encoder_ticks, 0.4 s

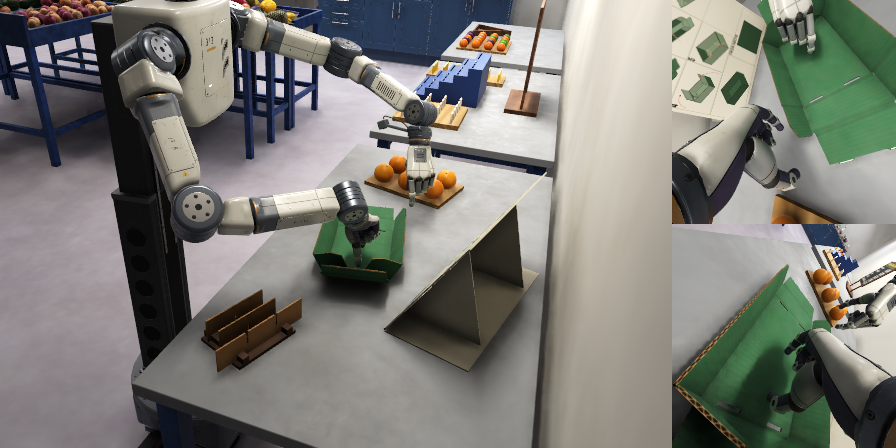R joints 33 33 -48 86 74 -62 -70, 528 -114 877, 20 2 -98, -8 100 0, 45, tips 15 6 122, 15 89 122, 6 44 74, -10 40 66, -22 39 60. L joints 71 30 -90 65 98 -56 -47, 618 142 930, -5 19 -98, -24 95 20, 45, tips 13 -5 122, 15 -88 123, 6 -44 75, -10 -40 66, -21 -39 60. Torso joints 828. Base. Camera 701 -1262 1624, -17 85 -50, 97 22 4
2428,2418,1504,3024,2894,1338,1249,45,15,6,122,15,89,122,6,44,74,-10,40,66,-22,39,60,2855,2386,1030,2789,3159,1408,1511,45,13,-5,122,15,-88,123,6,-44,75,-10,-40,66,-21,-39,60,828,0,0,2048

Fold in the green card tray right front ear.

2417,2397,1499,2970,2897,1362,1204,45,16,5,121,15,89,123,6,44,74,-10,40,66,-21,39,60,2816,2350,1036,2712,3156,1423,1463,46,13,-5,122,15,-88,123,6,-43,75,-10,-41,66,-21,-39,60,828,0,0,2048
